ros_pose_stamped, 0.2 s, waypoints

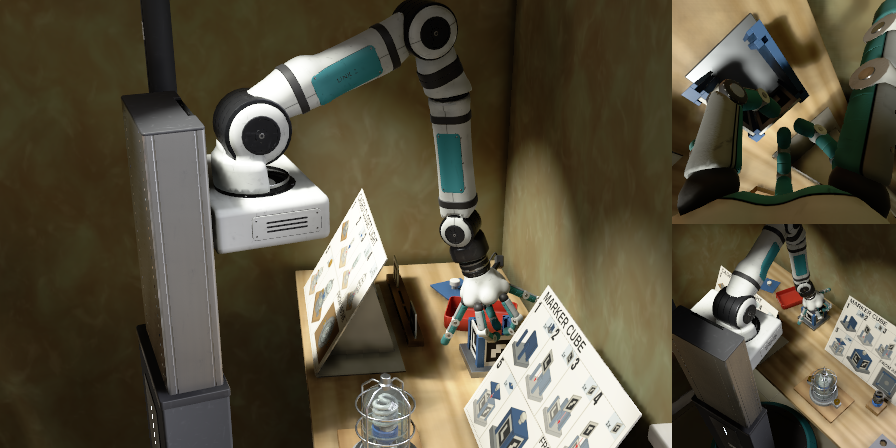R 556 -44 92, 31 -19 -93, -27 -96 10, 24, tips 0 -20 133, 111 -36 131, 12 16 133, -12 16 133, -112 -37 130. Base. Camera -295 -1444 994, 31 87 -38, 94 -34 -2
pose: {position: {x: 0.5557, y: -0.0436, z: 0.0923}, orientation: {x: 0.974, y: -0.127, z: 0.170, w: 0.074}}
gripper: {position: 0.0241}
thumb: {thumb_x: 0.0000, thumb_y: -0.0202, thumb_z: 0.1326}
index: {index_x: 0.1108, index_y: -0.0357, index_z: 0.1312}
middle: {middle_x: 0.0117, middle_y: 0.0161, middle_z: 0.1326}
ring: {ring_x: -0.0118, ring_y: 0.0162, ring_z: 0.1327}
little: {little_x: -0.1121, little_y: -0.0366, little_z: 0.1299}
base: {forward: 0.0000, left: 0.0000, turn_left: 0.000}

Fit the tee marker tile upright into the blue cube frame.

pose: {position: {x: 0.5643, y: -0.0465, z: 0.1335}, orientation: {x: 0.964, y: -0.136, z: 0.216, w: 0.075}}
gripper: {position: 0.0259}
thumb: {thumb_x: 0.0000, thumb_y: -0.0207, thumb_z: 0.1326}
index: {index_x: 0.1127, index_y: -0.0362, index_z: 0.1296}
middle: {middle_x: 0.0124, middle_y: 0.0169, middle_z: 0.1327}
ring: {ring_x: -0.0125, ring_y: 0.0170, ring_z: 0.1328}
little: {little_x: -0.1124, little_y: -0.0368, little_z: 0.1294}
base: {forward: 0.0001, left: 0.0000, turn_left: 0.000}
